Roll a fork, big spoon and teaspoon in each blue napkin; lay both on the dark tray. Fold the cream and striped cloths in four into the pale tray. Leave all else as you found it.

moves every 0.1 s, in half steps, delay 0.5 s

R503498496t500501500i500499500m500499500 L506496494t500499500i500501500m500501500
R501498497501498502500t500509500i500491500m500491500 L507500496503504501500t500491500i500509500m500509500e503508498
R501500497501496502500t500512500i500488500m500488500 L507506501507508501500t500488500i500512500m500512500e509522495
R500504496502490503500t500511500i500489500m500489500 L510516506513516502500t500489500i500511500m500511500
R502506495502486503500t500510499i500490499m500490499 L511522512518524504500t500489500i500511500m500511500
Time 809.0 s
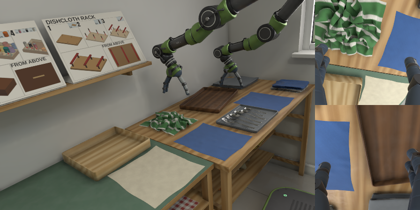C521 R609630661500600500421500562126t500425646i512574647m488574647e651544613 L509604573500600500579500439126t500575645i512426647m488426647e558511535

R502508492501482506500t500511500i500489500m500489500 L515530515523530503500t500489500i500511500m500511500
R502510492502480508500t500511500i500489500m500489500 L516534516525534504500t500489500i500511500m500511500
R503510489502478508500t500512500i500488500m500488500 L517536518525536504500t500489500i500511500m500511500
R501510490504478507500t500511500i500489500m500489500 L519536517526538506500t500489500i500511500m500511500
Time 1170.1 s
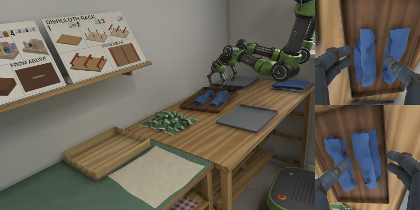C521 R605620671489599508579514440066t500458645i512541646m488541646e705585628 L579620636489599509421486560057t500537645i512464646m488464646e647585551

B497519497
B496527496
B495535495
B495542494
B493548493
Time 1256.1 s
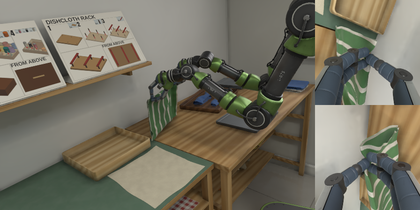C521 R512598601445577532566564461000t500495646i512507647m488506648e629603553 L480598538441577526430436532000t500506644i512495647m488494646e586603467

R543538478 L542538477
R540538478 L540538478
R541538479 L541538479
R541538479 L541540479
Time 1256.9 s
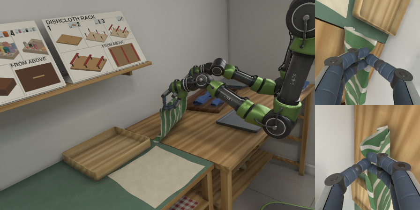C521 R526609594445577532566564461000t500495646i512507647m488506648e647608548 L495608531441577526430436531000t500506644i512495647m488494646e600608456

R538542479 L539540480
R538542479 L539542480
R537542480 L537544480
R538542481 L537544480
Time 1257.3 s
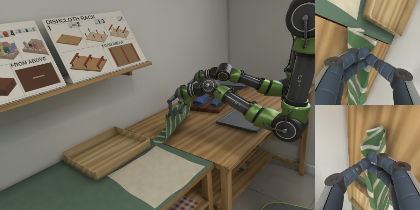C521 R533615591445577532567564461000t500495646i512507647m488506648e655609545 L501615528441577526430436532000t500506644i512495647m488494646e606609451

R538544481 L537544480
R538544481 L538544481
R536546482 L536544482
R536546482 L536544482
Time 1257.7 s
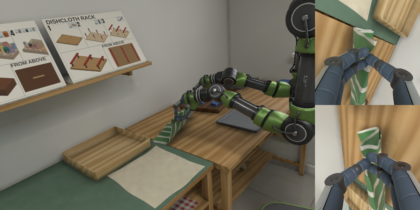C521 R539622588445577532567564461000t500495646i512507647m488506648e663609543 L507622525441577526430436532000t500506644i512495647m488494646e612609445

R534546483 L534546483
R534546483 L534546483
R534546483 L534548483
R530546483 L532546484
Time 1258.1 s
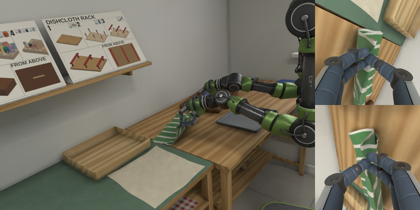C521 R545629585445577532567564461000t500495646i512507647m488506648e671609542 L513629521441577526430436532000t500506644i512495647m488494646e617609440

R528542484 L528544484
R523536487 L523536487
R519528489 L517528490
R512518493 L513516495
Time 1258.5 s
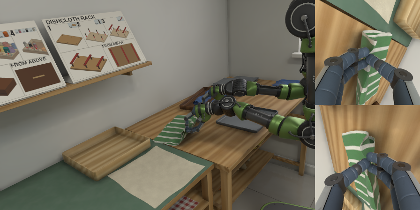C521 R550636582445577532567564461000t500495646i512507647m488506648e677608540 L519636519441577526430436531000t500506644i512495647m488494646e621609435

L507508496
hold
hold
hold
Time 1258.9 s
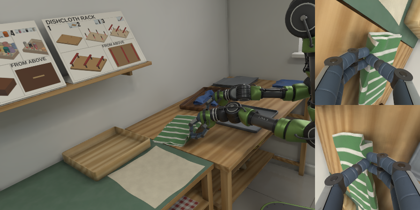C521 R555644580445577532567564461000t500495646i512507647m488506648e682607540 L523644517441577526430436532000t500506644i512495647m488494646e624608431

hold
R504500500 L503500498
R504502500501502502500 L505502497503498501500
R508504498 L508506498
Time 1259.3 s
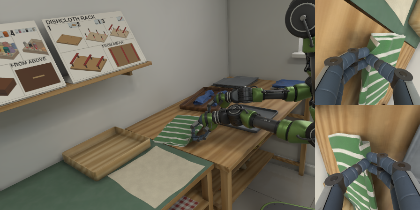C521 R556646579445577532567564461000t500495646i512507647m488506648e683607540 L524646516441577526430436532000t500506644i512495647m488494646e625608430

R510506497502502503500 L510508497
R513508495502500503500 L511510496501500502500
R513510495502500503500 L512510493502500503500
R514510492504500503500 L514510492
R512508493504500503500 L514508492502500503500
R510506494502500503500 L510506494502500503500
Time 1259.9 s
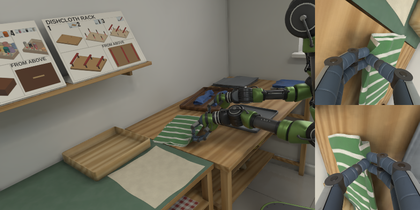C521 R556646579445577532566564461000t500495646i512507647m488506648e684607540 L525646516441577526430436531000t500506644i512495647m488494646e625607430

R509504495502500503500 L509504495
hold
hold
hold
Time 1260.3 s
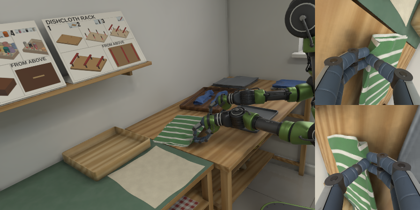C521 R558648578443575533565566462000t500495646i512507647m488506648e686606540 L527648515440576526431435530000t500506644i512495647m488494646e626607428

R503500501 L502500499
hold
hold
R502500499t500516491i500488494m500486493 Lt500488494i500510495m500510495
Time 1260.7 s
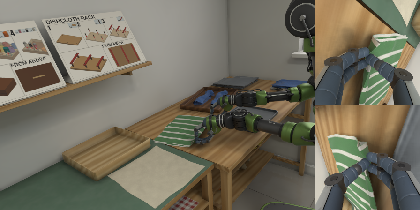C521 R559649578442574534564567463000t500495646i512507647m488506648e687606540 L528649514439575527431433529000t500506644i512495647m488494646e627607427

Rt500505496i500497497m500496496 Lt500497498i500502498m500502498
Rt500492499i500507499m500507498 Lt500508501i500492500m500492500
Rt500487500i500510500m500511499 Lt500512501i500489500m500489500
Rt500486500i500511500m500512500 Lt500513501i500488500m500488500
Rt500491501m500513502 Lt500507500i500493500m500494500
Rt500497500i500508501m500513502 Lt500502500i500498500
Ri500508501m500513502
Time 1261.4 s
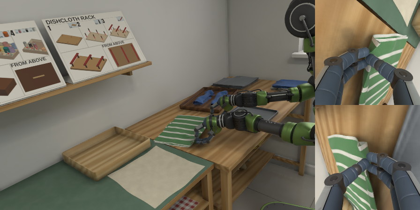C521 R560649578442574534564567463000t500495646i512507647m488506648e687606540 L528649514439575527431433529000t500506644i512494647m488494646e627607427

Rt500501500m500513503
Ri500507501m500514503
Ri500507502
Rm500514503
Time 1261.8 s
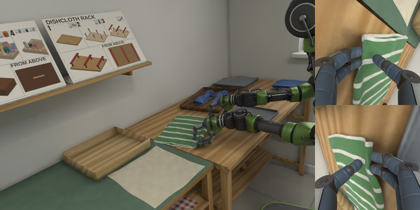C521 R559648577442574534564567463013t500482645i512513646m488511645e687606540 L528649514439575527431433529018t500518645i512483646m488483646e627607427

Rm500515504
hold
Rm500515504
hold
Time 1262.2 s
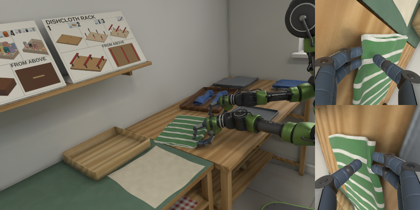C521 R559648577442574534564567462016t500482645i512516646m488513645e687606540 L528649514439575527432433529018t500518645i512483646m488483646e627607427

Rm500515503
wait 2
R508508498t500491500i500514501m500525501 L505496497t500509500i500491500m500491500
R514506497t500489500i500518500m500529500 L509492495t500511500i500489500m500489500
R521502493i500519500m500531500 L517486493
R529502491i500516500m500529500 L522482490
R533498489501500497500i500512500m500526500 L525476488498500501500
R533492489500500496500 L527474487496500497500
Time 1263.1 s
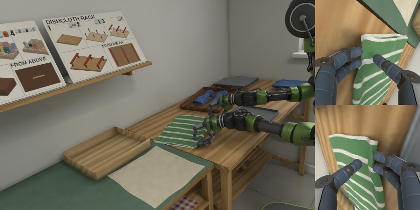C521 R559648577442574534564567462018t500482645i512518647m488516647e687606540 L528649514439575527432433529018t500518645i512483646m488483646e627607427

R532482487500500496500i500501500 L527470487497502495500
R526468485498500497500i500493500m500495500 L527468487496500493500
R524464486497500495500i500491500m500487500 L524468486496500493500
R521462488496500493500i500492500m500483500 L521466488496500493500
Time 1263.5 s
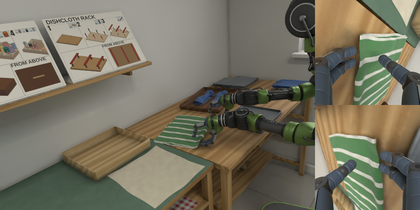C521 R561647576442574534564567462041t500471646i512531647m488528646e689605540 L530647513439574527432433529039t500528645i512473646m488473646e628606425

R514462492494500490500m500487500 L516464491497500490500
R510462494493500488500 L510462494495500487500
R505462497491500484500m500495500 L507462496493500483500
R503460498491498484500 L503460498492500482500
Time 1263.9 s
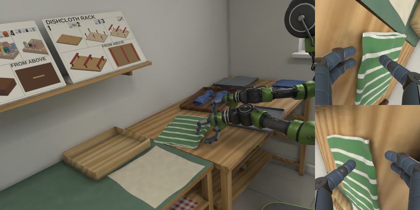C521 R566645574444576533566565461054t500471646i512536647m488547647e694604540 L534643511441576526430435531040t500529645i512472646m488472646e629605421

R503460498489498484500 L503458498492500482500
R503458498489500484500 L503458501493500483500
R502458499489500485500 L502458499493500483500
R501460497491500484500 L502460499491500484500
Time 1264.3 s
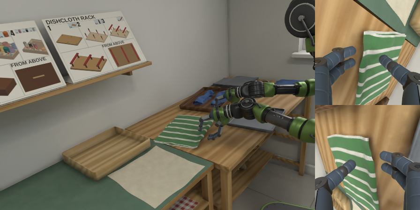C521 R569639573448580531569560459041t500471646i512529647m488530647e696603540 L537638509445580524427439532040t500529645i512472646m488472646e630604419

R501466497493500488500 L502464499493502488500
R501472497494500490500 L503474501494502490500
R502482499 L503484501
R502490499 L502492499
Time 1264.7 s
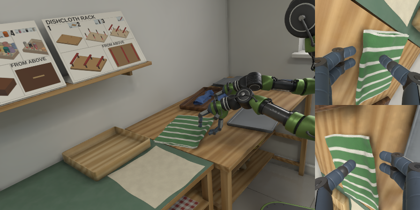C521 R570633573456586526574552457040t500471646i512529647m488528647e693604540 L538631509453586521421448534040t500529645i512472646m488472646e629605423

hold
hold
hold
R508500498498500497500t500496500i500504500m500504500
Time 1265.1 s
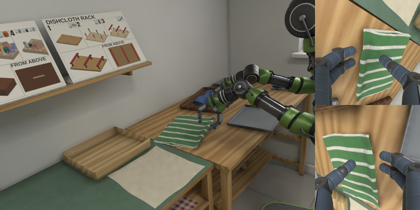C521 R570627572462590523577544455040t500471646i512529647m488528647e688606540 L538626509460590518418456537040t500529645i512472646m488472646e626607427

R519502496496502493500t500487500i500512500m500513500
R529506495492506490500t500483500i500517500m500518500
R539510492490508487500t500486500m500514500
R544516489489510484500 L502498499
R547520490488510482500
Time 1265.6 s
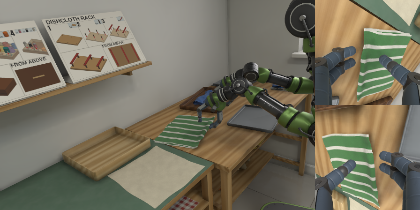C521 R570626572463590522578543454040t500471646i512529647m488528647e686606540 L538625509461590517417457537040t500529645i512472646m488472646e626607428

R547522490488510482500
R545524491488512482500
R543526492488510482500
R540530494487510480500
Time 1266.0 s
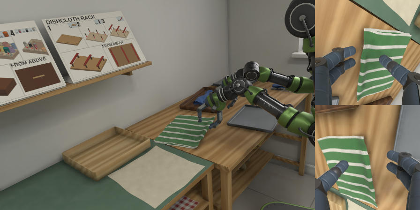C521 R574627572468593520579538451070t500456646i512543647m488543647e687606540 L538625509461590517417457537040t500529645i512472646m488472646e626607428

R540534494485508481500
R538538495486508483500
R536542494486508483500
R531546494487506484500
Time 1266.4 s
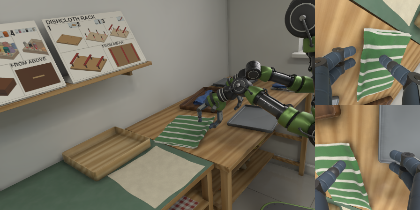C521 R581630570478596515579526445075t500453646i512546647m488545647e689605539 L538625509461590517417457537040t500529645i512472646m488472646e626607428

R526548497489506484500
R520550498489506485500
R514550497
R510546497494502494500
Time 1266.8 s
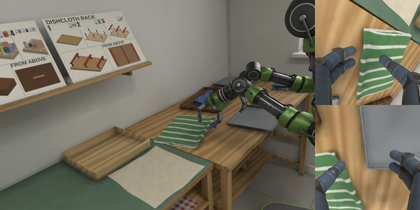C521 R588636569489599508578514439075t500453646i512546647m488545647e690605538 L538625509461590517417457537040t500529645i512472646m488472646e626607428

R505540497
R503532498
hold
hold
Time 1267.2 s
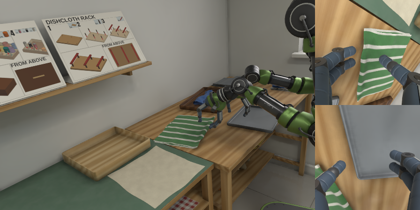C521 R592643568498600501577502436075t500453646i512546647m488545647e689605537 L538625509461590517417457537040t500529645i512472646m488472646e626607428

hold
R502502499t500502500
hold
Rt500501500
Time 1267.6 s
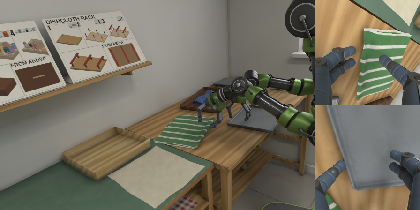C521 R593650568501600499576499435076t500453646i512546647m488545647e690605537 L538625509461590517417457537040t500529645i512472646m488472646e626607428

R502500499
R502504499
R502506499
R502508499
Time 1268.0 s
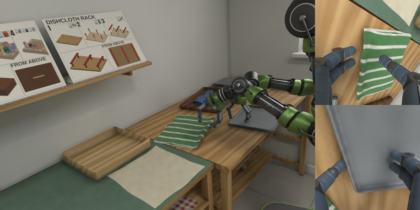C521 R594652568501600499576499435076t500453645i512546647m488545647e690605537 L538625509461590517417457537040t500529645i512472646m488472646e626607428

R500508500
R500508500
R500508500
hold
hold
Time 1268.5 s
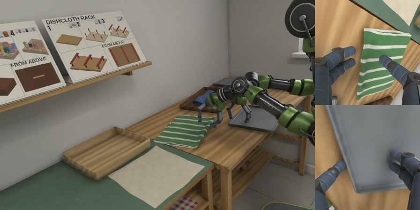C521 R594652568501600499576499435075t500453645i512546647m488545647e690605537 L538625509461590517417457537040t500529645i512472646m488472646e626607428

hold
R500506500
R498506501
R493506504503502501500
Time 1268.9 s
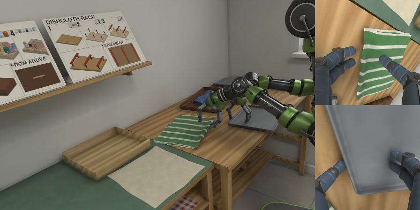C521 R594653568501600499576498435076t500453645i512546646m488546647e690605537 L538625509461590517417457537040t500529645i512472646m488472646e626607428

R488504507503504501500
R483504510i500498500
R478504510501506502500
R479504512501506502500i500497500m500496500
R479504512501506502500
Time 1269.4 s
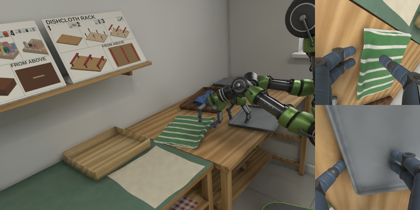C521 R593653568502600498576498435077t500453645i512547646m488547646e689605537 L538625509461590517417457537040t500529645i512472646m488472646e626607428

R477504513i500497501m500495501
R477504513504506503500m500495501
R477504513i500496501m500495501
R477506513503506501500m500494500
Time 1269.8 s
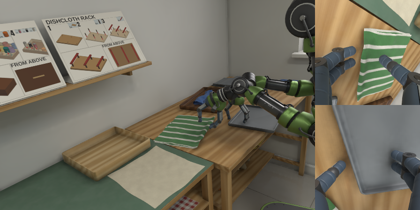C521 R591653569502600498575497433078t500453645i512547646m488549646e686606537 L538625509461590517417457537040t500529645i512472646m488472646e626607428

R477506513501506502500i500495500
R477506513501506502500m500494500
R477504513502506503500i500494500
R479504512
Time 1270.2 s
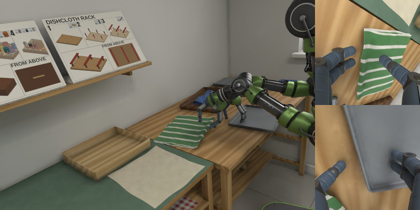C521 R587653571502600498573498431078t500453645i512548647m488548647e682607538 L538625509461590517417457537040t500529645i512472646m488472646e626607428

R483504510504504503500m500496501
R484506509503504501500
R490506506
hold
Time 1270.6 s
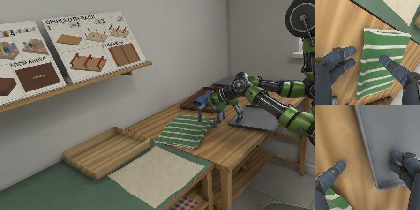C521 R584653573502600498571497429076t500453645i512547646m488545646e678608539 L538625509461590517417457537040t500529645i512472646m488472646e626607428

Ri500498501
Ri500499501
hold
Ri500499500
